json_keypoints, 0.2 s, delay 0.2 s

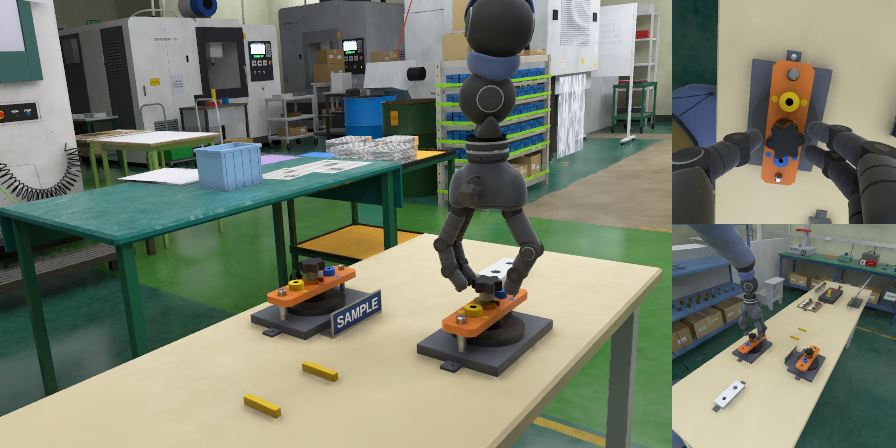R 654 -141 101, 0 0 -100, 82 -57 0, 50, tips 0 -37 177, 15 36 178, -15 35 178. Base. Camera 833 729 417, 5 -97 -25, -100 -3 -6
{"arm": {"points": [654.5, -141.1, 221.3, 625.6, -120.7, 101.5, 682.9, -160.4, 101.2], "thumb": [0.0, -36.5, 176.5], "index": [15.2, 36.0, 177.7], "middle": [-15.2, 35.4, 177.8]}, "base": [0.0, 0.0, 0.000]}

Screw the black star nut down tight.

{"arm": {"points": [652.6, -139.6, 221.6, 628.2, -127.0, 101.6, 676.9, -151.6, 101.5], "thumb": [0.0, -27.9, 176.5], "index": [15.2, 27.4, 177.8], "middle": [-15.2, 28.3, 177.8]}, "base": [0.0, -0.1, 0.000]}
